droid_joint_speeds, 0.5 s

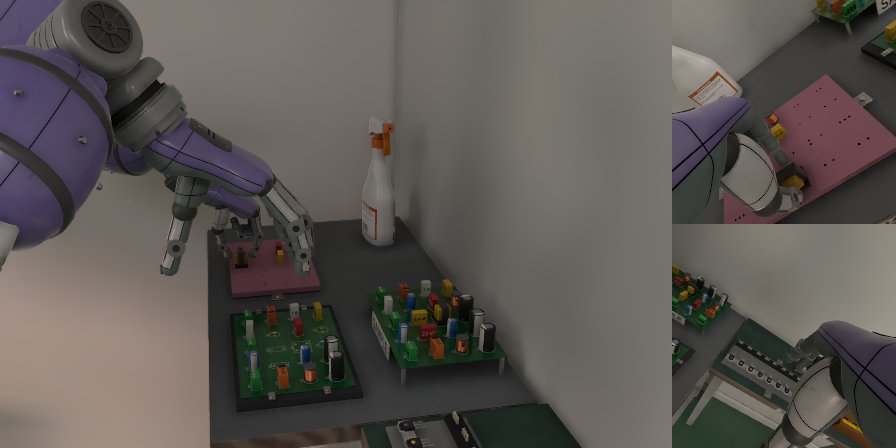R joints 156 65 -71 120 -88 101 -126, 459 -238 285, 0 0 -100, 100 0 0, 96, tips 15 -12 123, 21 106 124, 4 106 125, -13 107 122. L joints 136 94 -99 132 63 -62 46, 462 340 40, 1 0 -100, -100 -2 -1, 15, tips 15 -26 124, 15 -68 126, 6 -43 74, -10 -40 66. Torso joints 224. Base. Camera 467 -822 546, 14 92 -37, 99 -15 -1

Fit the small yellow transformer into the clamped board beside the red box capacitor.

[0.00, 0.00, 0.00, 0.00, 0.00, 0.00, 0.00, 0.00, 0.000, 0.000, 0.000, 0.000, 0.000, 0.000, 0.000, 0.000, 0.000, 0.000, 0.000, 0.000, -0.01, 0.00, -0.01, 0.00, -0.02, 0.01, 0.01, 1.00, 0.002, -0.015, -0.004, 0.003, 0.018, -0.005, 0.000, 0.000, 0.000, 0.000, 0.000, 0.000, 0.000, 0.000, 0.000, 0.000]
